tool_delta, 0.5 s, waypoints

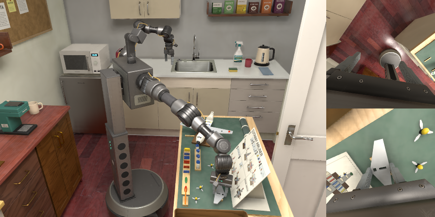R 280 1043 1012, 0 100 1, -95 0 33, 49. L 38 696 2254, 0 100 0, 44 0 -90, 110. Base. Camera 1080, -1 46 89, 100 2 0

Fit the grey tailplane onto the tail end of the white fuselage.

R480497445500498490493 L500500500 B500500500
